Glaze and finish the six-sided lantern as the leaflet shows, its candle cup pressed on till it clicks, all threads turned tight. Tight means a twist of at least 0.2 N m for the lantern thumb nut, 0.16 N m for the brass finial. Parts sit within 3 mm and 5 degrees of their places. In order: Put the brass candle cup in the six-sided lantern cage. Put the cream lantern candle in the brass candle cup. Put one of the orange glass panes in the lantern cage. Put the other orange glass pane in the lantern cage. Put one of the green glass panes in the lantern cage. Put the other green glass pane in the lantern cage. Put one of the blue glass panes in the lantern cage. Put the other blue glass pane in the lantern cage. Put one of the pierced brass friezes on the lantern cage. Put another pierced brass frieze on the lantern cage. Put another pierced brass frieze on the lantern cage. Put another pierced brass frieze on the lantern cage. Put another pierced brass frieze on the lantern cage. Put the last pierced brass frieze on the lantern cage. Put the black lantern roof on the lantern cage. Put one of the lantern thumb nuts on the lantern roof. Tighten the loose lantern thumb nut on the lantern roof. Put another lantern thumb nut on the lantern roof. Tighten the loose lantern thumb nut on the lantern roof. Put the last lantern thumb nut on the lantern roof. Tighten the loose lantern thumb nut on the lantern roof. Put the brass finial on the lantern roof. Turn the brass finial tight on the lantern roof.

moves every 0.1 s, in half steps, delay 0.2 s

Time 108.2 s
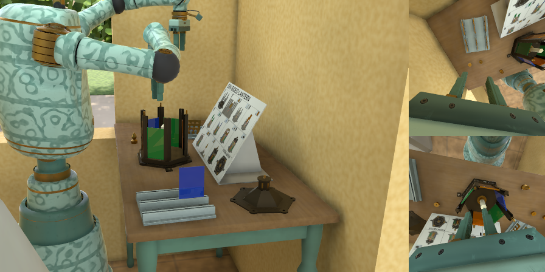C517 R464581619500600501443500582024e474540553 L476545719501600499460500408043e405498735

R542522383498512502500e462520384
R542522383498512500500e452518389
R542522383498512500500e445516397
R540522383498512500500
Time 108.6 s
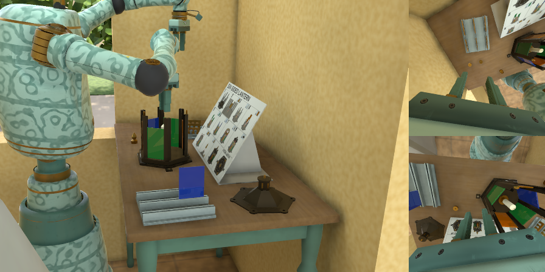C517 R472585595500600501450499587024e468545528 L475545719501600499460500408043e405498735

R542522383498514500500
R542520385500514500500
R542520385500512500500
R542524385498512498500
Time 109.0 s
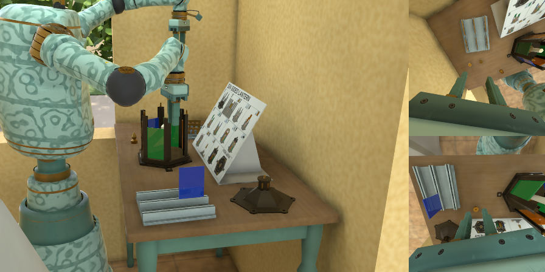C517 R481589570500600500459500591024e456547507 L475545719501600499460500408043e405498735

R541526387498512498500
R539532393500512500500
R535540401500514500500
R527542424498512498500
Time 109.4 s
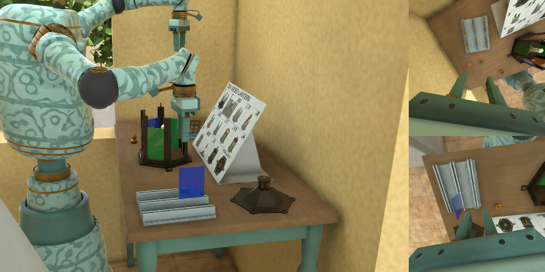C517 R490595546499600500467500594024e443546494 L475545719501600499460500408043e405498735

R515538457498508498500
R505526484
R502510496
R500502500
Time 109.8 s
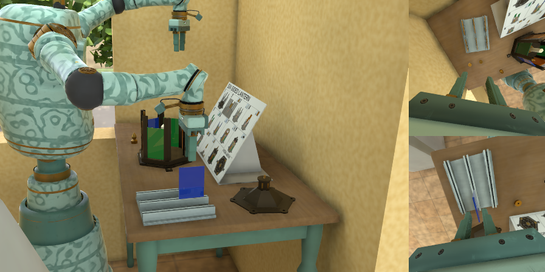C517 R495603532499600500474500596024e437546490 L475545719501600499460500408043e405498735

hold
hold
hold
R500516500
R500534500
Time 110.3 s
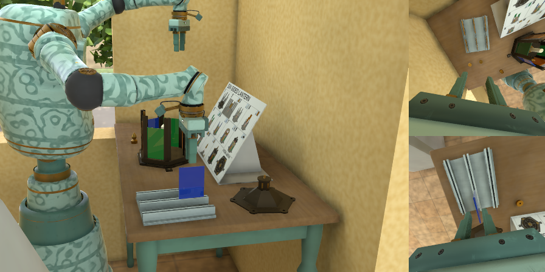C517 R495604532500600499474500596024e437546490 L475545719501600499460500408043e405498735

R500544500
R500542502
R500530500
R498516500
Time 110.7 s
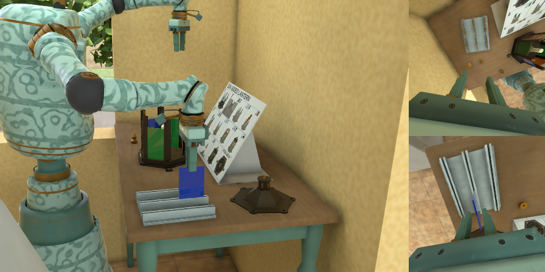C517 R495611532499600499474500596024e437548491 L475545719501600499460500408043e405498735

hold
hold
hold
R500500500500500500476
hold
